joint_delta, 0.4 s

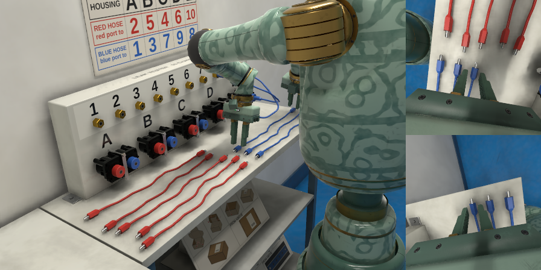R joints 88 74 -120 110 -148 67 -53, 399 -449 35, 20 -24 -95, -98 0 -21, 23. L joints 87 -10 -118 73 -118 87 -30, 404 -45 33, 0 20 -98, 100 0 0, 26. Torso joints 357. Base. Camera -214 914 554, 57 -72 -40, -80 -60 -6

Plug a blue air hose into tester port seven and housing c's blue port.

R470472502463501468524500 L473489489460496483488500 B500500500
